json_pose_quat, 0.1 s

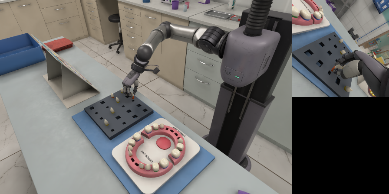R 450 -302 78, 0 0 -100, 100 -3 0, 7, tips 13 30 104, 20 49 105, 5 50 105, -9 34 53. Base. Camera 837 300 645, -47 -61 -64, -76 64 -5
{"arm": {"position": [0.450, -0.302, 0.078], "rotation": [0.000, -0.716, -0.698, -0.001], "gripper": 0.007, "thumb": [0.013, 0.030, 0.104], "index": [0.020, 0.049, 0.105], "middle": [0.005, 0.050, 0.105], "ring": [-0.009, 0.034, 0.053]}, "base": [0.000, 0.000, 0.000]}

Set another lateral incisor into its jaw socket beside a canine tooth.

{"arm": {"position": [0.470, -0.249, 0.105], "rotation": [0.000, -0.745, -0.667, -0.002], "gripper": 0.000, "thumb": [0.014, 0.040, 0.101], "index": [0.019, 0.042, 0.104], "middle": [0.005, 0.046, 0.103], "ring": [-0.009, 0.034, 0.051]}}
